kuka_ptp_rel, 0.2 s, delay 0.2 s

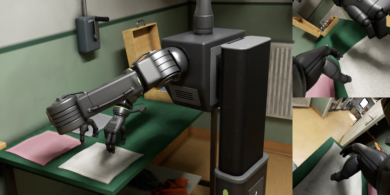R joints 67 2 -99 98 68 -46 -3, 308 192 896, -1 2 -100, -18 98 2, 65, tips 13 1 105, 20 78 105, 6 78 105, -8 34 55, -18 33 50. L joints 51 64 -72 103 104 -50 -57, 445 216 896, 1 -5 -100, -18 98 -5, 62, tips 12 -2 105, 20 -77 106, 6 -77 105, -8 -34 55, -18 -33 50. Torso joints 779. Base. Camera -623 1057 1532, 63 -70 -33, -75 -66 -4

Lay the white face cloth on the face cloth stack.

R: PTP_REL {A1 -2.78, A2 -1.02, A3 -0.12, A4 -3.22, A5 -0.93, A6 0.99, A7 -2.01}
R: GRIP(63.8)
L: PTP_REL {A1 -1.74, A2 -1.07, A3 -0.09, A4 -2.72, A5 0.70, A6 0.85, A7 -3.36}
L: GRIP(63.2)
L: SET_little({little_x -0.1, little_y 1.2, little_z -0.1})
